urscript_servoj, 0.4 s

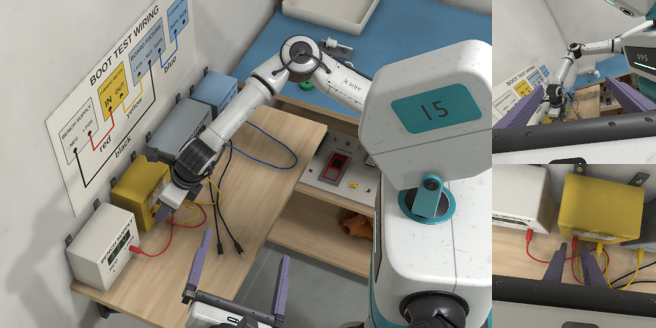R joints 111 24 -123 85 -92 63 79, 614 -170 71, 38 -12 -92, -29 -96 0, 30. L joints 48 42 0 107 -49 84 -48, 379 145 402, -5 -100 -7, -95 7 -32, 128. Torso joints 336. Camera 279 835 1427, 9 -65 -75, -99 -12 -1
servoj([1.9457, 0.4135, -2.1435, 1.4879, -1.6028, 1.0954, 1.3763]) # right
rq_move(196) # right
servoj([0.8317, 0.7265, 0.0056, 1.8713, -0.8524, 1.4636, -0.8340]) # left
rq_move(0) # left
set_torso([0.336])

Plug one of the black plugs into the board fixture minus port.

servoj([1.9950, 0.5183, -2.1354, 1.6195, -1.5881, 1.0298, 1.1338]) # right
servoj([0.8346, 0.7267, 0.0048, 1.8707, -0.8523, 1.4634, -0.8322]) # left
